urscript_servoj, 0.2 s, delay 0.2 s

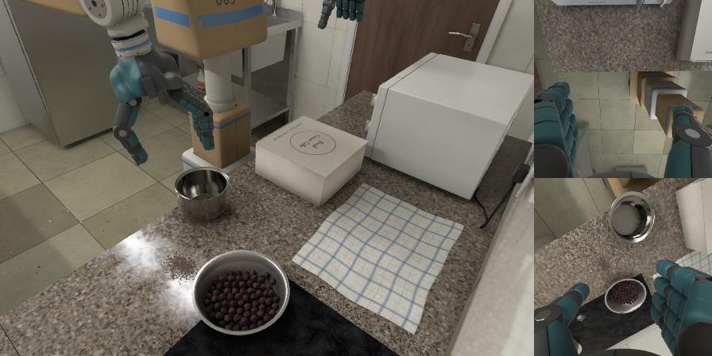R joints -3 91 104 -84 76 130, 416 -513 302, 16 15 -98, 45 87 20, 106, tips 0 -69 180, 43 62 184, 14 62 184, -14 62 184, -43 62 184. L joints 14 98 142 -74 91 -34, 281 336 385, 0 0 -100, 0 -100 0, 156, tips 0 97 180, 43 -93 183, 14 -93 183, -14 -93 183, -43 -93 183. Torso joints 693. Camera 936 -856 671, -49 62 -61, 77 64 3
servoj([-0.0497, 1.5854, 1.8215, -1.4611, 1.3301, 2.2770]) # right
rq_move(83) # right
set_thumb([0.000, -0.069, 0.180]) # right
set_index([0.043, 0.062, 0.184]) # right
set_middle([0.014, 0.062, 0.184]) # right
set_ring([-0.014, 0.062, 0.184]) # right
set_little([-0.043, 0.062, 0.184]) # right
servoj([0.2396, 1.7186, 2.4844, -1.2965, 1.5884, -0.6004]) # left
rq_move(0) # left
set_thumb([0.000, 0.097, 0.180]) # left
set_index([0.043, -0.093, 0.183]) # left
set_middle([0.014, -0.093, 0.183]) # left
set_ring([-0.014, -0.093, 0.183]) # left
set_little([-0.043, -0.093, 0.183]) # left
set_torso([0.693])

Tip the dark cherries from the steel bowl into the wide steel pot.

servoj([-0.0448, 1.4197, 1.6778, -1.5678, 1.2453, 2.3785]) # right
rq_move(139) # right
set_thumb([0.000, -0.051, 0.180]) # right
set_index([0.043, 0.043, 0.183]) # right
set_middle([0.014, 0.043, 0.183]) # right
set_ring([-0.014, 0.043, 0.183]) # right
set_little([-0.043, 0.043, 0.183]) # right
servoj([0.2401, 1.7171, 2.4848, -1.2972, 1.5908, -0.5996]) # left
